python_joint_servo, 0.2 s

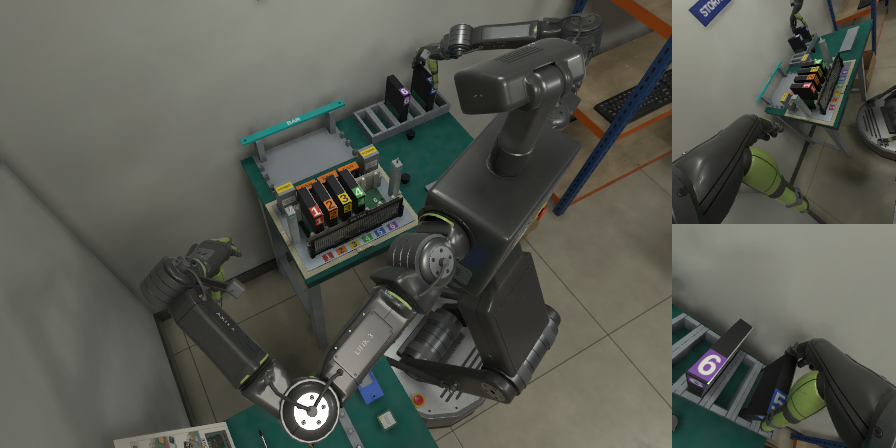R joints 106 84 -122 105 -125 50 -120, 462 -472 109, -1 1 -100, 93 -38 -1, 96, tips 15 -8 124, 21 107 124, 4 105 125, -12 100 122, -28 98 106. L joints 134 97 -114 98 -60 89 127, 345 447 271, -1 -1 -100, -49 87 -1, 96, tips 15 12 123, 21 -106 124, 4 -106 125, -13 -107 122, -28 -104 102. Torso joints 462. Base. Camera -106 602 1136, 36 -39 -85, -76 -65 -2
right.servo_j([1.843, 1.460, -2.131, 1.836, -2.179, 0.874, -2.102])
right.gripper.move(0.096)
right.move_thumb(0.015, -0.008, 0.124)
right.move_index(0.021, 0.107, 0.124)
right.move_middle(0.004, 0.105, 0.125)
right.move_ring(-0.012, 0.100, 0.122)
right.move_little(-0.028, 0.098, 0.106)
left.servo_j([2.341, 1.686, -1.995, 1.708, -1.055, 1.556, 2.220])
left.gripper.move(0.096)
left.move_thumb(0.015, 0.012, 0.123)
left.move_index(0.021, -0.106, 0.124)
left.move_middle(0.004, -0.106, 0.125)
left.move_ring(-0.013, -0.107, 0.122)
left.move_little(-0.028, -0.104, 0.102)
torso.move(0.462)
base.move(0.000, 0.000, 0.000)

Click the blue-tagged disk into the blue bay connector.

right.servo_j([1.868, 1.476, -2.104, 1.850, -2.151, 0.915, -2.136])
right.gripper.move(0.084)
right.move_thumb(0.017, 0.037, 0.125)
right.move_index(0.020, 0.079, 0.129)
right.move_middle(0.004, 0.087, 0.126)
right.move_ring(-0.012, 0.099, 0.122)
right.move_little(-0.028, 0.099, 0.106)
left.servo_j([2.342, 1.687, -1.995, 1.708, -1.055, 1.557, 2.220])
